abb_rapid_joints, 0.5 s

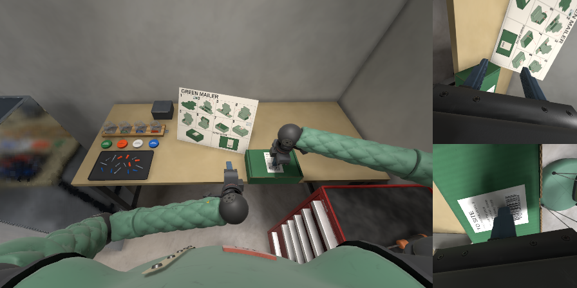R joints 43 63 -71 124 59 -82 -28, 547 -301 92, 0 0 -100, -100 3 0, 0. L joints 22 22 -80 133 -34 -100 -20, 469 -68 172, 87 -2 -50, 50 -1 87, 60. Torso joints 890. Base. Head -2 52. Camera 135 -7 792, 61 -2 -79, -4 -100 0
T_ROB_R: MoveAbsJ [42.9,63.0,-71.4,124.3,59.1,-81.6,-28.4], vmax, fine, tool0;
T_ROB_R: g_MoveTo 0.0;
T_ROB_L: MoveAbsJ [22.5,22.3,-79.6,133.1,-33.7,-100.3,-20.0], vmax, fine, tool0;
T_ROB_L: g_MoveTo 60.2;
Set_torso [889.9];
Set_base [0.0,0.0,0.0];
Set_head [-2.0,52.0];

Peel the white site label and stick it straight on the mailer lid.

T_ROB_R: MoveAbsJ [41.1,64.1,-71.9,126.3,57.4,-80.6,-27.0], vmax, fine, tool0;
T_ROB_R: g_MoveTo 0.2;
